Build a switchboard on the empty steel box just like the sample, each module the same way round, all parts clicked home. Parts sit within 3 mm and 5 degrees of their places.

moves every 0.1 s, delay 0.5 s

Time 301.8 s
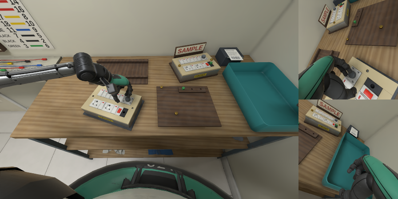C556 R619580299500600498509502600028t515517624i515577625m506544574r491540566l479539560e617523188 L461606324491599488436485425036t515479625i524428625m507428625r490459566l478461559e378540264 E505552

hold
hold
Ri500501500
Rt500495501i500507501
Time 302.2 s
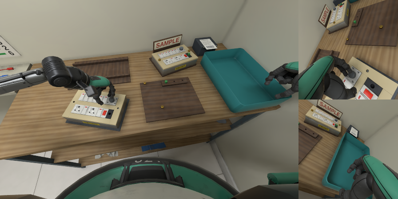C557 R609579314500600498496502600028t515517624i515577625m506544574r491540566l479539560e622523203 L449605319492599487446485417036t515479625i524428625m507428625r490459566l478461559e374539249 E498553

Rt500485501i500517501
Rt500476500i500523499
Rt501477498i501521497
hold
Rt500494498
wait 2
Rt500499500
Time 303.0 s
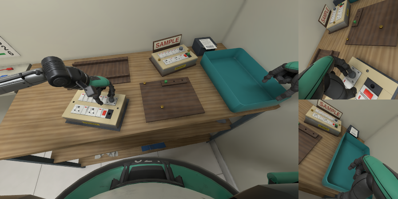C557 R609579314500600498496502600051t515503626i514594626m506544574r491540566l479539560e622523203 L449605319492599487446485417036t515479625i524428625m507428625r490459566l478461560e374539249 E498553

R498501499t500510502i500490502 L500499498
R492503502t500515501i500484501 L500494498
R484506507t500515499i499484497 L499489498
R475509513500501500500t500510494i500488490 L496488498
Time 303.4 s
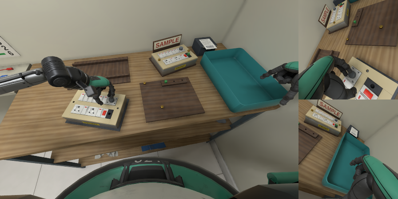C557 R609579314500600498496502600071t515489623i515606624m506544574r491540566l479539560e622523203 L449605319492599487446485417036t515479625i524428625m507428625r490459566l478461560e374539249 E498553

R466511517500502500500t500510488i501488483 L493491498500499500500
R459513520500503500500t501511485i501489487 L490494498501498500500
R455514523500503500500t501510488i501490493 L485495497501496500500
R453515523500503500500t501512493i501490498 L476495495501495499500
